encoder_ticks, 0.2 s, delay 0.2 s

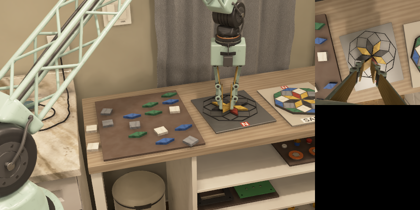R joints -17 54 82 0 44 -32, 899 272 52, 0 0 -100, 75 -66 0, 25. Torso joints 151. Camera -43 -733 792, 47 74 -48, 83 -56 -6
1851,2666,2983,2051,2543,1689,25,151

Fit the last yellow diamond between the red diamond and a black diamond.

1850,2668,2983,2049,2540,1691,21,151
